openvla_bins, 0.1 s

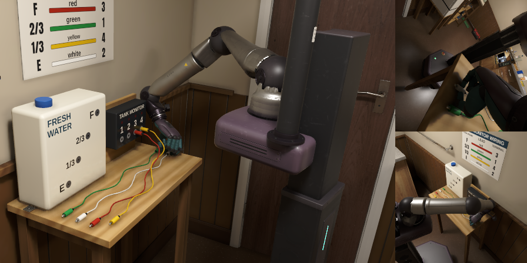R -112 92 1506, -19 97 12, 89 22 -39, 3, tips 17 34 106, 18 59 107, 7 44 73, -10 41 65, -22 39 58. Base. Camera 1420, 8 -93 -35

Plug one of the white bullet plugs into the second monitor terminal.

133 128 125 128 128 128 5 128 128 128 128 128 128 128 128 128 128 128 128 128 128 128 128 128 128
